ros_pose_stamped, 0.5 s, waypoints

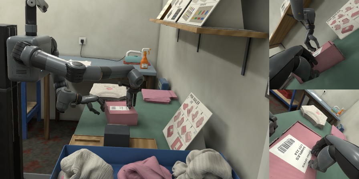R 636 -7 91, 0 -3 -100, -9 100 -3, 20, tips 17 28 123, 25 64 124, 6 65 124, -14 68 121. L 466 -49 57, 56 21 -80, -75 -28 -59, 16, tips 16 -30 123, 25 -63 125, 6 -63 125, -14 -64 120. Base. Camera 637 -1641 626, 1 97 -26, 100 1 8
right_pose: {position: {x: 0.6363, y: -0.0073, z: 0.0909}, orientation: {x: 0.044, y: -0.999, z: 0.013, w: 0.000}}
right_gripper: {position: 0.0204}
right_thumb: {thumb_x: 0.0169, thumb_y: 0.0277, thumb_z: 0.1232}
right_index: {index_x: 0.0251, index_y: 0.0638, index_z: 0.1237}
right_middle: {middle_x: 0.0056, middle_y: 0.0654, middle_z: 0.1237}
right_ring: {ring_x: -0.0145, ring_y: 0.0680, ring_z: 0.1208}
left_pose: {position: {x: 0.4655, y: -0.0489, z: 0.0571}, orientation: {x: -0.781, y: 0.540, z: -0.179, w: 0.257}}
left_gripper: {position: 0.0163}
left_thumb: {thumb_x: 0.0164, thumb_y: -0.0301, thumb_z: 0.1235}
left_index: {index_x: 0.0250, index_y: -0.0630, index_z: 0.1249}
left_middle: {middle_x: 0.0056, middle_y: -0.0628, middle_z: 0.1245}
left_ring: {ring_x: -0.0141, ring_y: -0.0639, ring_z: 0.1205}
base: {forward: 0.0000, left: 0.0000, turn_left: 0.000}

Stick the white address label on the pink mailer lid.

right_pose: {position: {x: 0.6146, y: -0.0178, z: 0.0819}, orientation: {x: 0.007, y: -1.000, z: 0.019, w: 0.001}}
right_gripper: {position: 0.0255}
right_thumb: {thumb_x: 0.0169, thumb_y: 0.0264, thumb_z: 0.1232}
right_index: {index_x: 0.0251, index_y: 0.0682, index_z: 0.1248}
right_middle: {middle_x: 0.0056, middle_y: 0.0680, middle_z: 0.1249}
right_ring: {ring_x: -0.0146, ring_y: 0.0680, ring_z: 0.1208}
left_pose: {position: {x: 0.4780, y: -0.0470, z: 0.0463}, orientation: {x: -0.781, y: 0.541, z: -0.178, w: 0.256}}
left_gripper: {position: 0.0166}
left_thumb: {thumb_x: 0.0166, thumb_y: -0.0304, thumb_z: 0.1234}
left_index: {index_x: 0.0252, index_y: -0.0626, index_z: 0.1250}
left_middle: {middle_x: 0.0056, middle_y: -0.0623, middle_z: 0.1243}
left_ring: {ring_x: -0.0144, ring_y: -0.0639, ring_z: 0.1204}
